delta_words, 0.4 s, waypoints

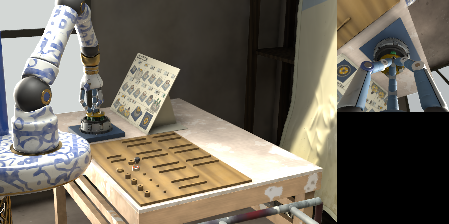R -299 591 2017, 1 100 3, -83 -1 55, 7, tips 0 -11 146, 11 6 145, -10 5 146. Base. Camera 708, 0 29 96, 100 -1 0

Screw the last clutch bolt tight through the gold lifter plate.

R left 2 down 4 ccw 47 close 7t500509495i489492493m512494494 B500500500
